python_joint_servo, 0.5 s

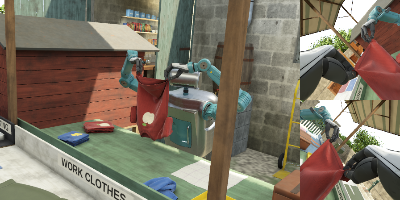R joints 140 54 -67 100 122 -59 4, 461 -124 487, 30 51 -81, 40 70 59, 0, tips 16 44 122, 23 55 125, 4 53 124. L joints 151 57 -84 100 131 -54 -1, 461 128 487, 30 -51 -81, -41 70 -59, 0, tips 14 -42 122, 17 -55 125, 4 -53 124. Torso joints 167. Base. Camera 1740 1305 718, -68 -70 -20, -72 69 6
right.servo_j([2.435, 0.949, -1.177, 1.747, 2.128, -1.033, 0.072])
right.gripper.move(0.000)
right.move_thumb(0.016, 0.044, 0.122)
right.move_index(0.023, 0.055, 0.125)
right.move_middle(0.004, 0.053, 0.124)
left.servo_j([2.643, 0.986, -1.458, 1.743, 2.285, -0.939, -0.023])
left.gripper.move(0.000)
left.move_thumb(0.014, -0.042, 0.122)
left.move_index(0.017, -0.055, 0.125)
left.move_middle(0.004, -0.053, 0.124)
torso.move(0.167)
base.move(0.000, 0.000, 0.000)

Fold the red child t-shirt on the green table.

right.move_thumb(0.018, 0.064, 0.113)
right.move_index(0.020, 0.039, 0.117)
right.move_middle(0.004, 0.047, 0.121)
left.move_thumb(0.018, -0.063, 0.113)
left.move_index(0.019, -0.038, 0.117)
left.move_middle(0.005, -0.048, 0.122)
